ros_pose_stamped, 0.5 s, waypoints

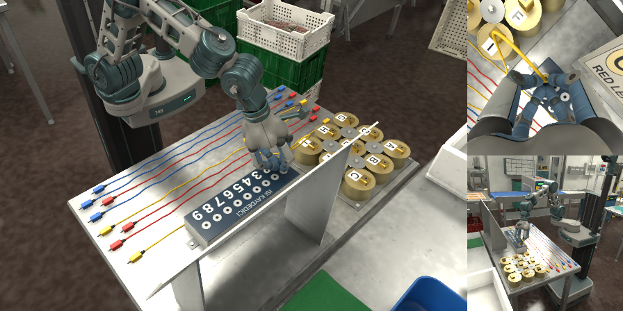R 617 56 79, 24 24 -94, 3 -97 -25, 7, tips 0 -17 157, 19 0 158, 0 9 155, -9 0 155. Base. Camera 1009 -427 717, -53 46 -71, 66 75 -1
pose: {position: {x: 0.6170, y: 0.0563, z: 0.0795}, orientation: {x: -0.984, y: 0.002, z: -0.124, w: 0.125}}
gripper: {position: 0.0069}
thumb: {thumb_x: 0.0000, thumb_y: -0.0167, thumb_z: 0.1574}
index: {index_x: 0.0188, index_y: 0.0000, index_z: 0.1585}
middle: {middle_x: 0.0000, middle_y: 0.0092, middle_z: 0.1546}
ring: {ring_x: -0.0092, ring_y: 0.0000, ring_z: 0.1545}
base: {forward: 0.0000, left: 0.0000, turn_left: 0.000}

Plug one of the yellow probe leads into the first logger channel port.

pose: {position: {x: 0.6157, y: 0.0565, z: 0.0751}, orientation: {x: -0.989, y: 0.002, z: -0.105, w: 0.106}}
gripper: {position: 0.0000}
thumb: {thumb_x: 0.0010, thumb_y: -0.0007, thumb_z: 0.1491}
index: {index_x: -0.0112, index_y: 0.0030, index_z: 0.1410}
middle: {middle_x: 0.0000, middle_y: -0.0088, middle_z: 0.1432}
ring: {ring_x: 0.0088, ring_y: 0.0000, ring_z: 0.1431}
